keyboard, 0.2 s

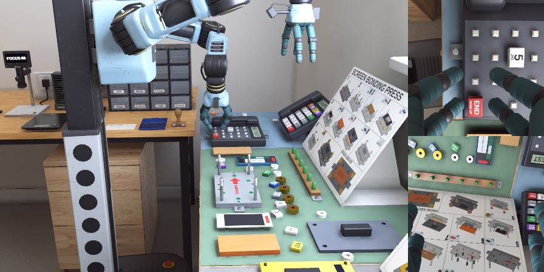R 255 172 1177, 0 100 0, -13 0 99, 112, tips 19 -66 131, 19 66 131, -19 66 131, -19 -66 131. L 34 429 1376, 0 95 32, 100 -1 0, 25, tips 19 21 131, 19 -20 131, -19 -20 131, -19 22 131. Base. Camera 501, -1 33 95, 100 2 0

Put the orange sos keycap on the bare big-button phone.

L> a1 r13 w48 i3 ring 0 -1 0
